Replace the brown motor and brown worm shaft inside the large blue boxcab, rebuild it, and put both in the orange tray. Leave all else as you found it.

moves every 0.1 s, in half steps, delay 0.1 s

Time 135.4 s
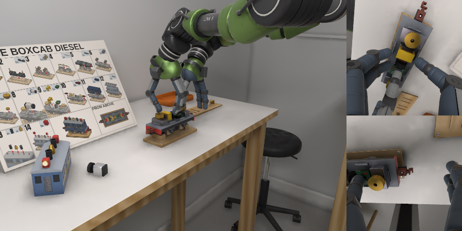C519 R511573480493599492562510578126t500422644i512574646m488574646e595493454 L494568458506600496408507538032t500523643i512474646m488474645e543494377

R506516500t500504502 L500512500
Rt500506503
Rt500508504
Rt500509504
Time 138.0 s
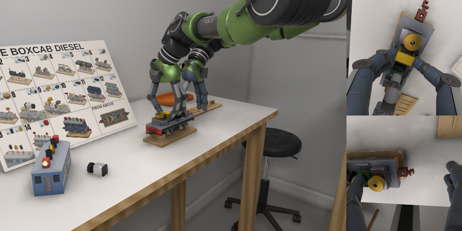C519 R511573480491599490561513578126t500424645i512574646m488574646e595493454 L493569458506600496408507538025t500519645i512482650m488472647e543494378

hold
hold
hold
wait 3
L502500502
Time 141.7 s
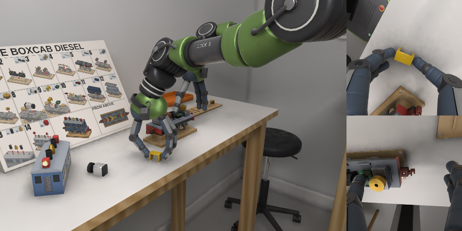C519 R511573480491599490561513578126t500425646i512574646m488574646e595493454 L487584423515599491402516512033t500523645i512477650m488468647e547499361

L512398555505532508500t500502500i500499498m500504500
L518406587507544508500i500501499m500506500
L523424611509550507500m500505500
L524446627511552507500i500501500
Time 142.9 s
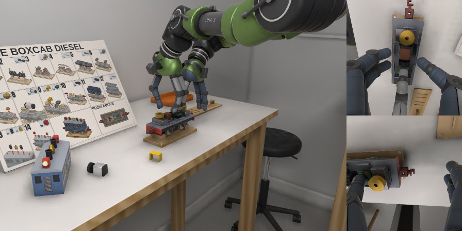C519 R511573480491599490561513578126t500424645i512574646m488574646e595493454 L494565458503600498422503563042t500530645i512471646m488471647e545496372

L502502500t500497500i500504500m500505500
Rt500517505 L502506500t500496500i500505500
L502516500t500496500
L500524502t500492498i500506499m500507498
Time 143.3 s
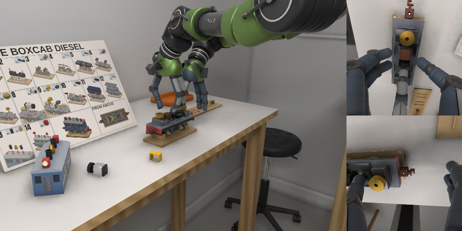C519 R511573480491599490561513578126t500425646i512574646m488574646e595493454 L494565458503600498422503563037t500528645i512473646m488474647e545496372

L500528502t500499500i500501500m500501500
L500524502t500493498i500506498m500506498
L502514500t500502502i500499501m500498501
L502506500t500502501
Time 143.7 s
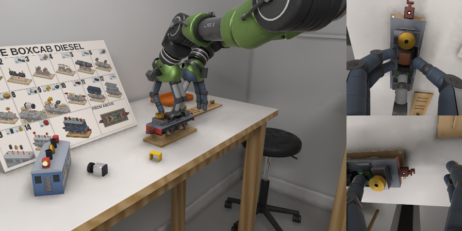C519 R511573480491599490561513578126t500425645i512574646m488574646e595493454 L494569458503600498422503563028t500523644i512477646m488478646e545496373

Rt500517506 Li500497501
hold
Lm500499500
Lt500496500i500504500m500505500
Lt500495500i500505500
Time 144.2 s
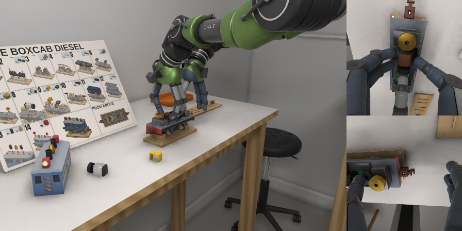C519 R511573480491599490561513578126t500425645i512574646m488574646e595493454 L494570458503600498422503563031t500525645i512476647m488477647e544496373

Lm500505500
Lt500495500i500505500m500506500
Lt500495500i500505500m500505500
Lt500495500i500505500m500505500
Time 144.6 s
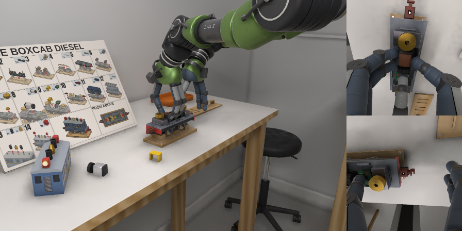C519 R511573480491599490561513578126t500425646i512574646m488574646e595493454 L494570458503600498422503563021t500520645i512481647m488482647e545496373

Lt500501500i500505500m500503500
Lt500493498i500505499m500506498
Lt500479490i500516494m500517493
Lt500466480i500525487m500527486
Lt500463476i500528484m500529484
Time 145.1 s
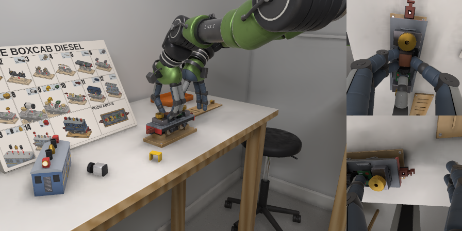C519 R511573480491599490561513578126t500425646i512574646m488574646e595493454 L494570458503600498422503563015t500517645i512485647m488485647e545496373

L500496500t500464477i500529484m500530484
L500492500t500466479
L500490500
L500488500
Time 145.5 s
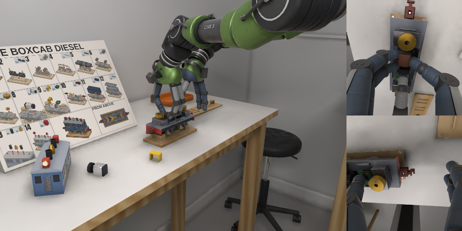C519 R511573480491599490561513578126t500425645i512574646m488574646e595493454 L494571458503600498422503562013t500515644i512485646m488486647e544496373

L502486500
Rt500518505 L502484500
hold
hold
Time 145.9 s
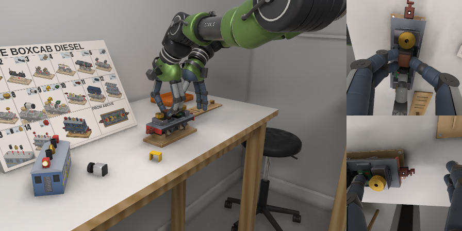C519 R511573480491599490561513578126t500425646i512574646m488574646e595493454 L494568458503600498422503563013t500515644i512485646m488486647e545496373

hold
L500500502
hold
Rt500517506
R508508499
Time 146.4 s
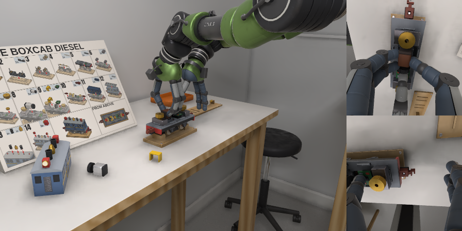C519 R511573480491599490561513578126t500425645i512574646m488574646e595493454 L494568458503600498422503563013t500515644i512485646m488486647e545496373

R506502500
R504494498
R504484498t500515505
R506458500t500513504
